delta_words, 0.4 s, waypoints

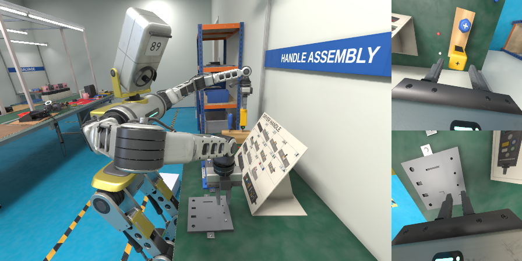R 75 449 505, 0 100 1, 100 0 1, 21. L 294 277 1143, 0 100 -1, 12 1 99, 60. Base. Camera 524, -2 35 94, 100 4 0

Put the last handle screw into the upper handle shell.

R right 4 down 34 near 29 tipaway 0 L right 0 B500500500
